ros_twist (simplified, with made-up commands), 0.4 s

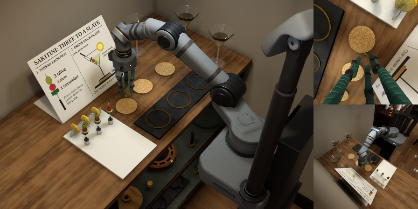R 667 -30 53, -1 0 -100, 34 94 0, 34. Camera -268 945 1369, 42 -54 -73, -78 -62 1

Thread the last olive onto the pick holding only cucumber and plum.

twist: {linear: {x: 0.003, y: 0.000, z: -0.086}, angular: {x: 0.00, y: 0.00, z: 0.00}}
gripper: {position: 0.031}
